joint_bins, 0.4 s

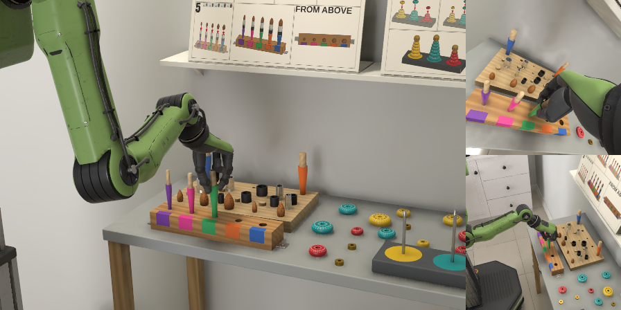R joints -10 15 113 -67 24, 433 -250 116, 2 0 -100, 96 -28 2, 11, tips 14 33 124, 24 57 125, 5 60 125, -10 43 56. Torso joints 861. Base. Camera -969 -985 707, 85 42 -31, 43 -90 -3

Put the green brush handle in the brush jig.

127 127 121 135 126 0 128 128 128 128 128 128 128 128 128 128 128 128 128 128 128 128
